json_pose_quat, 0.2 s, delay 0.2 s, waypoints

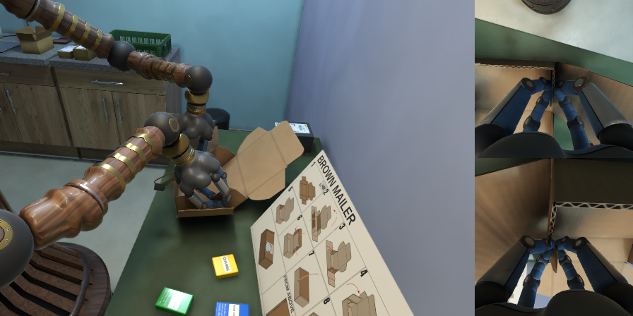R 715 -111 844, 53 3 -85, 56 74 37, 4, tips 0 -10 177, 11 4 177, -1 14 178, -12 -1 177. L 639 110 841, -8 -1 -100, -74 67 5, 3, tips 0 11 177, 11 -1 177, 1 -12 177, -11 1 177. Base. Camera 631 -798 1453, 15 82 -55, 99 -13 6
{"right": {"position": [0.715, -0.111, 0.844], "rotation": [0.250, 0.340, 0.899, 0.113], "gripper": 0.004, "thumb": [0.000, -0.010, 0.177], "index": [0.011, 0.004, 0.177], "middle": [-0.001, 0.014, 0.178], "ring": [-0.012, -0.001, 0.177]}, "left": {"position": [0.639, 0.110, 0.841], "rotation": [0.037, 0.409, -0.912, -0.012], "gripper": 0.003, "thumb": [0.000, 0.011, 0.177], "index": [0.011, -0.001, 0.177], "middle": [0.001, -0.012, 0.177], "ring": [-0.011, 0.001, 0.177]}, "base": [0.000, 0.000, 0.000]}

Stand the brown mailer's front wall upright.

{"right": {"position": [0.716, -0.115, 0.843], "rotation": [0.248, 0.340, 0.901, 0.109], "gripper": 0.003}, "left": {"position": [0.639, 0.110, 0.836], "rotation": [0.033, 0.410, -0.911, -0.013], "gripper": 0.000, "thumb": [0.002, -0.002, 0.168], "index": [-0.007, 0.002, 0.166], "middle": [-0.007, 0.010, 0.163], "ring": [0.003, -0.001, 0.169]}, "base": [0.000, 0.000, -0.001]}
